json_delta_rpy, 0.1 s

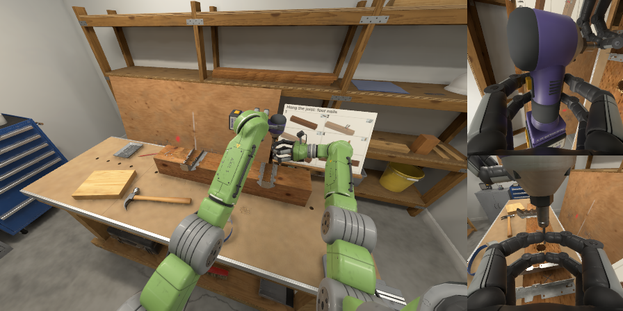R 699 -214 265, 45 85 -27, 88 -47 -2, 0, tips 18 -8 131, 18 7 130, -18 6 131, -18 -7 131. L 722 -152 391, 86 -31 -39, -37 14 -92, 46, tips 18 36 146, 18 -26 146, -18 -26 146, -18 30 146. Base. Camera 124 -8 701, 78 -4 -62, -5 -100 0

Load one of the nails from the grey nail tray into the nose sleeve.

{"right": {"position": {"x": 0.0, "y": -0.1, "z": 0.5}}, "left": {"grip": 0.24}}
